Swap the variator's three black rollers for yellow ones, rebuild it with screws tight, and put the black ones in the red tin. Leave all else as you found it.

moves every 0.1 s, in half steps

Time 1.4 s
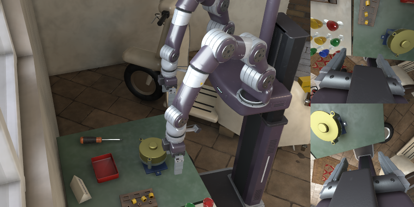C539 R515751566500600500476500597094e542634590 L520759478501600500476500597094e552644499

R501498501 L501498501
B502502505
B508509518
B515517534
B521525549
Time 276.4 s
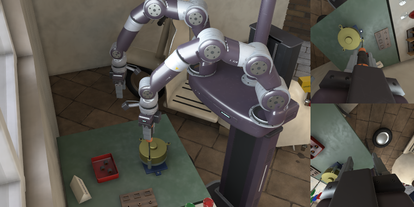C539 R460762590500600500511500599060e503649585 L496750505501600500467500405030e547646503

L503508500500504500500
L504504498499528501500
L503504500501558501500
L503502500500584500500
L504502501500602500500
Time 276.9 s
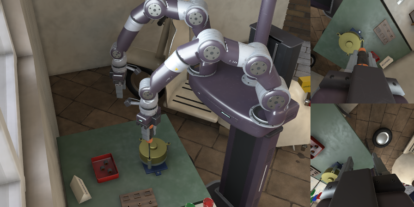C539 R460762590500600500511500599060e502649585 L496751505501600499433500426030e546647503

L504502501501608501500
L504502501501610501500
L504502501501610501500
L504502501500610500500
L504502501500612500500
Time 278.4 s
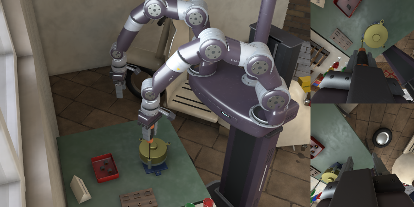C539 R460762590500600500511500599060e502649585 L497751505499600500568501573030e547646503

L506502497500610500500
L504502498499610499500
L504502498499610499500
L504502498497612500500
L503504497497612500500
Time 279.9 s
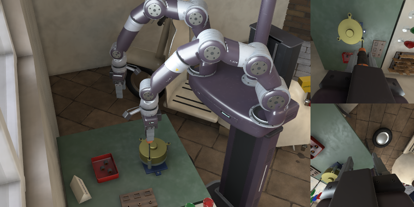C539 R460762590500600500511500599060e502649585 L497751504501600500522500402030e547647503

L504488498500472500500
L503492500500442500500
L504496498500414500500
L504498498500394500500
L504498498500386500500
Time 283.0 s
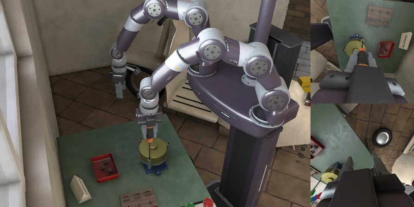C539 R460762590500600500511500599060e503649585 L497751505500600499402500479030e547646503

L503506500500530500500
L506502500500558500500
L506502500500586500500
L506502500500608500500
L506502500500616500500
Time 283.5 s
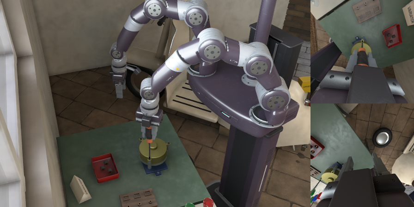C539 R460762590500600500511500599060e502649585 L497751505499600499409500541030e547646503

L506502500500616500500
L506502500500618500500
L506502500500618500500
L504502498499616499500
L504502498499618499500
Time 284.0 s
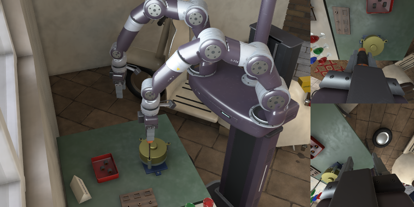C539 R460762590500600500511500599060e502649585 L497751505499600500496500600030e547646503

L506502497500618500500
L506502497500616500500
L506502497497616500500
L504502498497618500500
L504502498497618500500
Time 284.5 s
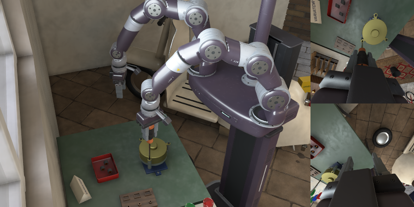C539 R460762590500600500511500599060e502649585 L497751504499600501588500548030e547646502

L504502498497618500500
L504502498497618500500
L503502497499618499500
L503502497499618499500
L504502498499616501500
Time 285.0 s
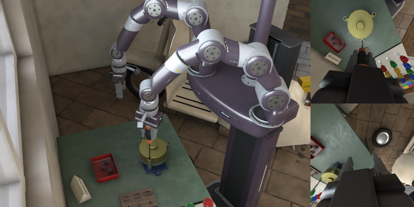C539 R460762590500600500511500599060e502649585 L497751504501600501581500442030e547647502

L504504498499618501500
L503504500499610501500
L503502500497568500500
hold
L504502498500504500500
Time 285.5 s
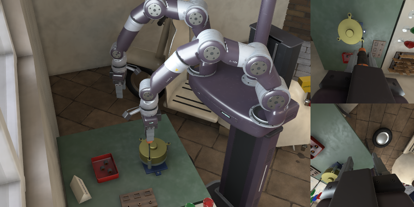C539 R460762590500600500511500599060e502649585 L496751505501600500521500402030e546647503

hold
hold
L504496498
L504488498497496500500
L504488498499472499500
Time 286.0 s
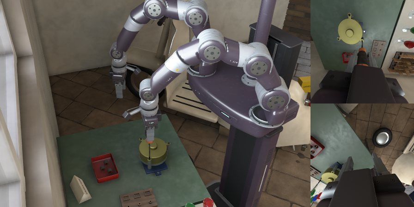C539 R460762590500600500511500599060e502649585 L497751504501600500522500402030e547646503

L504492498500444500500
L504496498500414500500
L504498501500394500500
L504498501500388500500
L504498498500386500500
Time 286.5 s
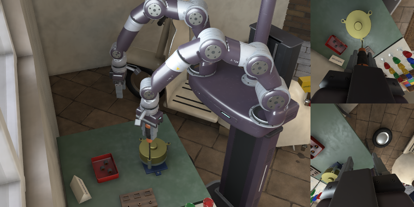C539 R460762590500600500511500599060e503649585 L497750504500600500587500450030e547646503

L504498498501384499500
L504498501501384499500
L504498501500384500500
L504498501500384500500
L504498501500384500500
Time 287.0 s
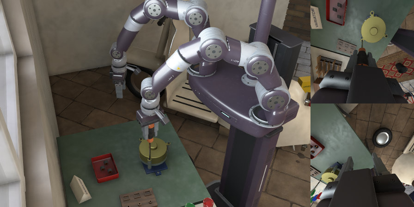C539 R460762590500600500511500599060e503649585 L497750504500600500583500556030e548645503

L503498500500386500500
L501498501501384499500
L501498501503384500500
L503498500500384500500
L503498500500384500500
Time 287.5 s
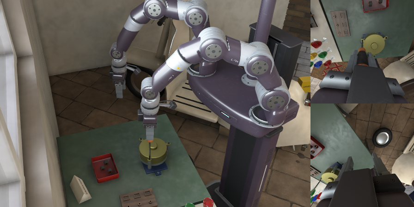C539 R460762590500600500511500599060e502649585 L497750505500600500487500599030e548645503

L501498501500384500500
L503498500501384499500
L503498500501384501500
L501498499501384501500
L501498499500384500500
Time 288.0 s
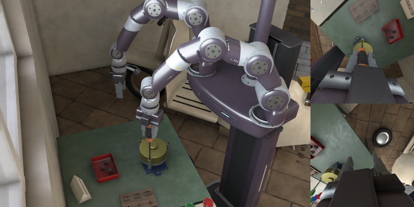C539 R460762590500600500511500599060e502649585 L497750505500600499405500532030e548646503

L501498499500392500500
L503498500500434500500
L503496500500478500500
L503496500500496500500
hold
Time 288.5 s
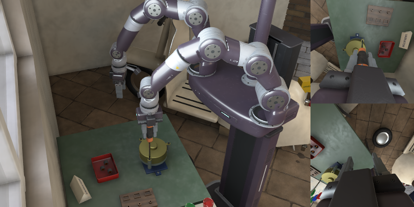C539 R460762590500600500511500599060e503649585 L497750505500600499402500480030e547646503

hold
L501502499
L501504499
L501506499
L503508500500504500500
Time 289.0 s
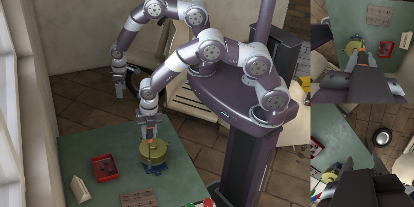C539 R460762590500600500511500599060e502649585 L496751505501600499402500481030e547647503

L503506500500528500500
L504504501501558501500
L504504501501588501500
L504504501500608500500
L504504501500614500500
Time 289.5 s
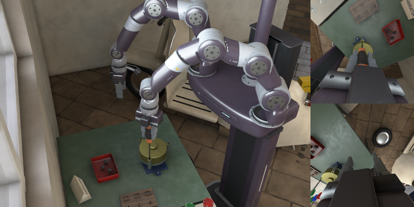C539 R460762590500600500511500599060e502649585 L497751505500600499414501551030e547647503

L506504500501616501500
L506504500501618501500
L506504500500618500500
L506504500500618500500
L504504498500618500500
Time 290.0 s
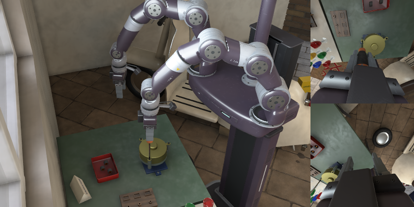C539 R460762590500600500511500599060e502649585 L497752505499600500508500600030e547646503

L504504498500618500500
L504504498500616500500
L504504498499616501500
L504504498499618501500
L504504498499618501500
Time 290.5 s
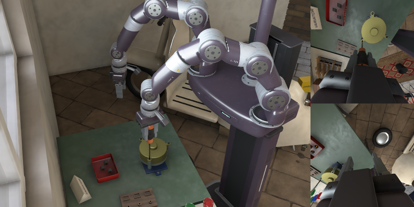C539 R460762590500600500511500599060e502649585 L497752505499600501593500537030e547646503

L504504498499616501500
L503504497499618501500
L503504497499618501500
L501504499497616500500
L501504499497616500500
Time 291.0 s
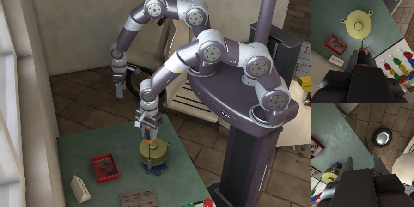C539 R460762590500600500511500599060e502649585 L497752504501600501574500433030e546647502

L503504500499618501500
L504504498499610501500
L504504498499568501500
L504504498499524501500
hold
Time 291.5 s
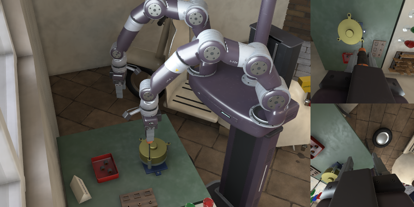C539 R460762590500600500511500599060e502649585 L497752504501600501520500402030e546647503

hold
L501496499
L503490497500496500500
L504488498500472500500
L506494500500442500500
L504496501500414500500
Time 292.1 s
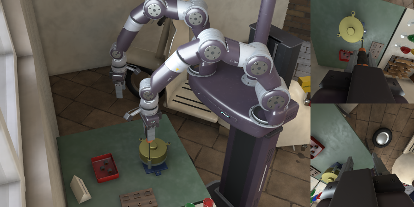C539 R460762590500600500511500599060e503649585 L497750504501600501541500409030e547646502

L504498501500394500500
L504498498500388500500
L504498498501386499500
L504498501501384499500
L504498501499384499500
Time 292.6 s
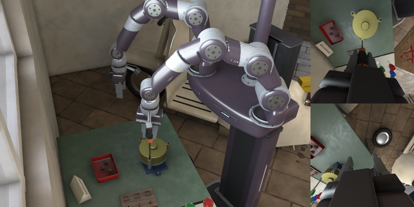C539 R460762590500600500511500599060e503649585 L497750504500600501600500492030e547646502

L504498501500384500500
L504498501501384499500
L503498500501384499500
L503498500500384500500
L503498500500386500500
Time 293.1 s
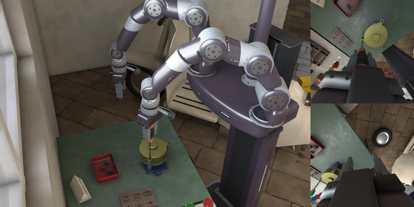C539 R460762590500600500511500599060e503649585 L497750505499600500551500586030e548645503

L501498501501386499500
L501498501501384499500
L503498500500384500500
L503498500500384500500
L501498501501384501500
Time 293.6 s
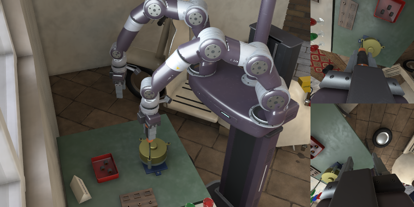C539 R460762590500600500511500599060e503649585 L497750505500600499446501584030e547646503

L500498500501384501500
L501498499500384500500
L501498499500384500500
L501496499500392500500
L501496499500434500500
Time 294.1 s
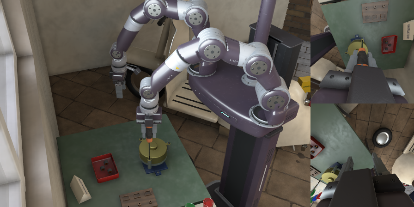C539 R460762590500600500511500599060e503649585 L496750505500600499400500491030e547646503

L504498498500478500500
hold
hold
L503498500
L503500500
L503506500
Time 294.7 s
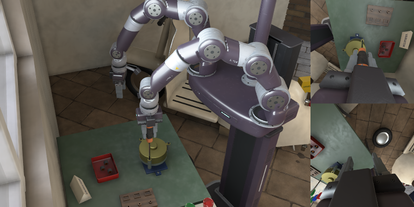C539 R460762590500600500511500599060e503649585 L497751505500600499402500481030e547646503

L503510500500504500500
L503506500501528501500
L504502501500558500500
L504502501500586500500
L506502500500606500500
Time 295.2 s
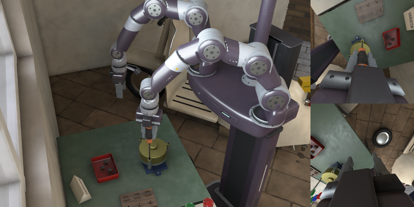C539 R460762590500600500511500599060e502649585 L497752505500600499405500532030e547647504

L506502500501614501500
L506502500500618500500
L506502500500618500500
L506502500500616500500
L506502500500616500500
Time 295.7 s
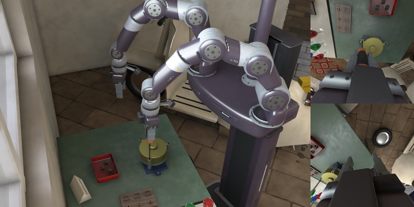C539 R460762590500600500511500599060e502649585 L497752505498600500486500599030e547646503

L506502500500618500500
L504502498499616499500
L504502498499616499500
L506502497500618500500
L506502497500618500500
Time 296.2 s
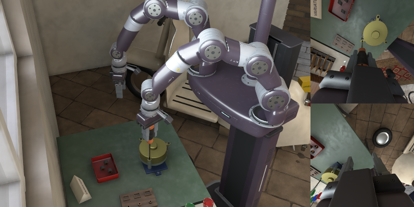C539 R460762590500600500511500599060e502649585 L497752505499600501583500556030e547646503

L504502498499618499500
L504502498497616500500
L504502498499616501500
L503502497499618501500
L503502497497618500500
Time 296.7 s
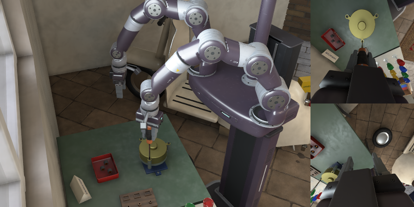C539 R460762590500600500511500599060e502649585 L497752504500600501587501450030e547647502

L501502499497616500500
L503502500497616500500
L503502500499610501500
L504502498499570501500
hold
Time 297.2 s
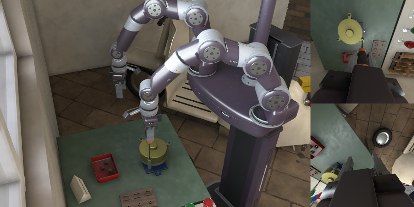C539 R460762590500600500511500599060e502649585 L497752504501600501520500402030e546647503

hold
hold
L503494497
L504488498500496500500
L504488498500472500500
L503494500500442500500
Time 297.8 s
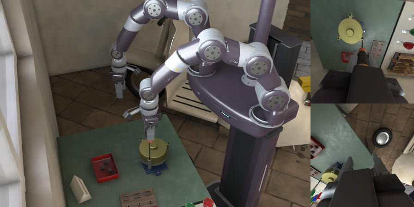C539 R460762590500600500511500599060e503649585 L497750504501600501529500404030e547646502

L503496500499414499500
L506498500499396499500
L506498500500388500500
L506498500500384500500
L504498498500384500500
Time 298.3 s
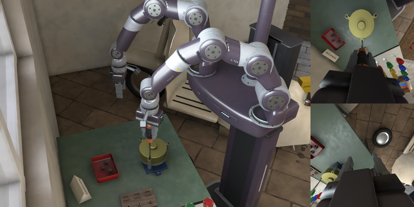C539 R460762590500600500511500599060e503649585 L497750504500600500595500470030e547646503

L503498500500384500500
L504498501501384499500
L504498501503384500500
L504498501500384500500
L504498501500384500500
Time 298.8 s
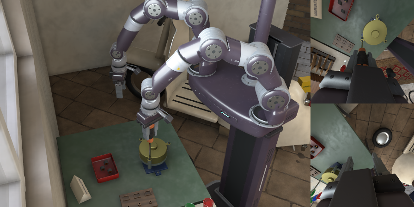C539 R460762590500600500511500599060e503649585 L497750505500600500569500572030e548645503

L501498501500386500500
L501498501501386499500
L501498501501384499500
L503498500500384500500
L503498500500384500500
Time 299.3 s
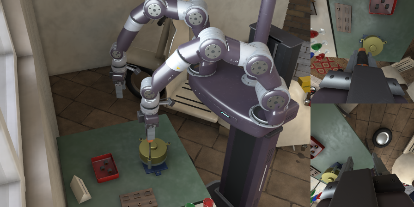C539 R460762590500600500511500599060e502649585 L497750505500600499466501594030e548646503

L503498500501384501500
L500498500501384501500
L501498499500384500500
L501498499500384500500
L501496499500392500500
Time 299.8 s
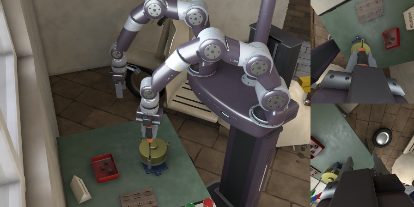C539 R460762590500600500511500599060e503649585 L497750505500600499401500511030e547646503

L501496499500434500500
L503498500501478501500
L503498500501496501500
hold
hold
L503500500
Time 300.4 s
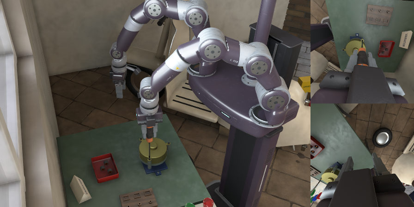C539 R460762590500600500511500599060e503649585 L497750505500600500402500481030e547646503

L503502500
L501506499
L501508499500504500500
L504506498500528500500
L504502501499558501500
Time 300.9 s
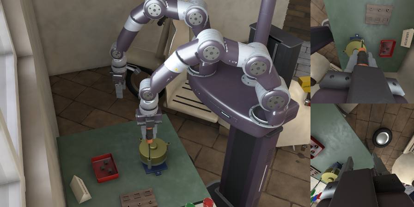C539 R460762590500600500511500599060e502649585 L496752505500600499400500490030e546647503

L504502501499586501500
L503502500500606500500
L504502498500614500500
L504502498501618501500
L504502498501618501500
